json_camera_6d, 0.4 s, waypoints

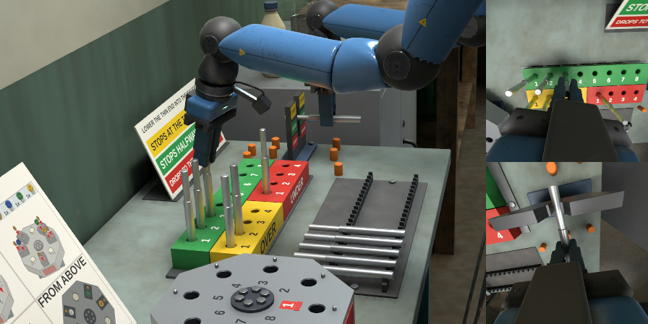R 186 -95 1776, 8 92 37, 31 -38 87, 14. L -68 -10 1442, -15 86 49, 50 -36 79, 12. Base. Camera 681, -8 -92 -37
{"right": {"position": [0.186, -0.095, 1.776], "rotation": [-0.948, -0.045, 0.315, 0.308, -0.378, 0.873], "gripper": 0.014}, "left": {"position": [-0.068, -0.010, 1.442], "rotation": [-0.850, -0.368, 0.378, 0.505, -0.359, 0.785], "gripper": 0.012}, "base": [0.000, 0.000, 0.000]}

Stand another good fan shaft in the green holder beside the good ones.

{"right": {"position": [0.188, -0.085, 1.780], "rotation": [-0.948, -0.047, 0.314, 0.308, -0.378, 0.873], "gripper": 0.000}, "left": {"position": [-0.067, -0.001, 1.445], "rotation": [-0.850, -0.368, 0.378, 0.505, -0.359, 0.785], "gripper": 0.008}, "base": [0.000, 0.000, 0.000]}
